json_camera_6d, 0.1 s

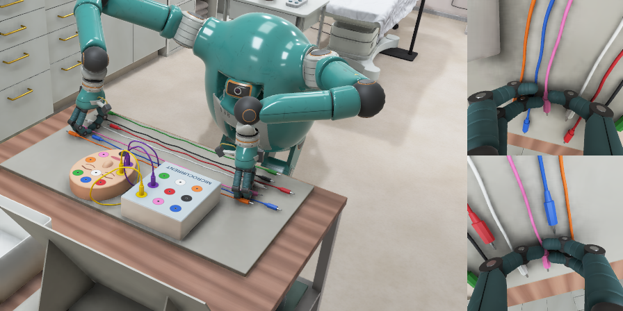R -430 -69 1739, -21 83 51, -62 29 -73, 0, tips 0 -10 128, 12 4 129, -12 11 130. L 32 102 1544, -2 90 43, 29 -40 87, 8, tips 0 12 128, 12 -18 128, -12 -8 130. Base. Camera 912, 9 -84 -53
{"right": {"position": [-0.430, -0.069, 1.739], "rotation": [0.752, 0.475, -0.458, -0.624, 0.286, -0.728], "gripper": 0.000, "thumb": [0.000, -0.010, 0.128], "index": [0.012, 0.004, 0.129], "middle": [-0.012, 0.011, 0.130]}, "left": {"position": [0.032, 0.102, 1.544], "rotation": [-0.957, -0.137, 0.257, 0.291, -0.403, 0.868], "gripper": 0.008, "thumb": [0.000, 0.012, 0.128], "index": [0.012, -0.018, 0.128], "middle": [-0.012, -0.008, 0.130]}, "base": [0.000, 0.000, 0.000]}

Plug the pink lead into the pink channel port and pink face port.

{"right": {"position": [-0.429, -0.074, 1.737], "rotation": [0.754, 0.465, -0.465, -0.624, 0.285, -0.727], "gripper": 0.000, "thumb": [0.000, 0.002, 0.121], "index": [0.012, -0.007, 0.123], "middle": [-0.012, 0.001, 0.125]}, "left": {"position": [0.032, 0.100, 1.545], "rotation": [-0.959, -0.143, 0.244, 0.282, -0.409, 0.868], "gripper": 0.000, "thumb": [0.000, 0.000, 0.121], "index": [0.012, -0.008, 0.125], "middle": [-0.012, 0.003, 0.124]}, "base": [0.000, 0.000, 0.000]}
